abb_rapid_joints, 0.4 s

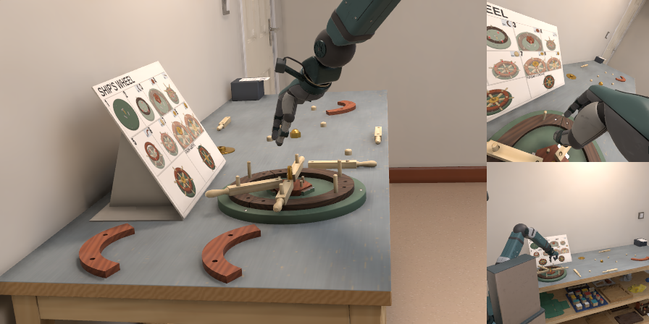R joints 74 37 93 6 34, 281 -640 123, 38 -9 -92, -17 -98 2, 18, tips 15 24 124, 15 70 126, 6 43 74. Torso joints 597. Base. Camera 748 597 417, -29 -92 -25, -95 32 -7
MoveAbsJ [73.6,37.2,93.2,5.8,34.0], vmax, fine, tool0;
g_MoveTo 18.2;
Set_thumb [15.1,23.5,124.4];
Set_index [14.9,70.5,125.8];
Set_middle [5.8,43.1,73.8];
Set_torso [597.3];
Set_base [0.0,0.0,0.0];

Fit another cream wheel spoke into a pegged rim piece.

MoveAbsJ [81.2,43.7,79.4,16.3,21.4], vmax, fine, tool0;
g_MoveTo 18.4;
Set_thumb [15.0,23.4,124.4];
Set_index [14.5,70.7,125.8];
Set_middle [5.7,43.3,73.8];
